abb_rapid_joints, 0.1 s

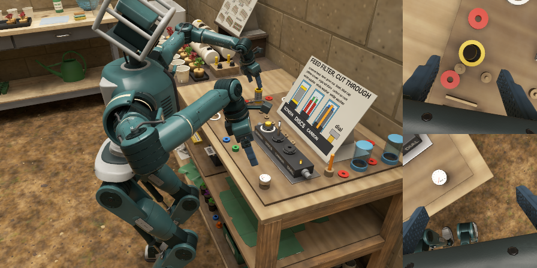R joints 140 66 -120 126 -82 81 56, 405 -267 238, 34 0 -94, 1 -100 0, 110. L joints 117 72 -122 101 -100 72 58, 491 438 124, 30 17 -94, 47 -88 -1, 73. Torso joints 335. Base. Camera 306 -1074 834, -5 83 -55, 100 3 -4
T_ROB_R: MoveAbsJ [139.9,65.5,-120.1,126.1,-81.7,81.0,56.3], vmax, fine, tool0;
T_ROB_R: g_MoveTo 110.0;
T_ROB_L: MoveAbsJ [117.4,72.1,-121.6,101.4,-100.3,72.5,58.3], vmax, fine, tool0;
T_ROB_L: g_MoveTo 72.6;
Set_torso [335.2];
Set_base [0.0,0.0,0.0];

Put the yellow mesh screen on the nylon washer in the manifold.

T_ROB_L: MoveAbsJ [116.8,71.8,-121.7,101.0,-100.5,71.8,58.3], vmax, fine, tool0;
Set_base [0.0,-0.1,0.0];
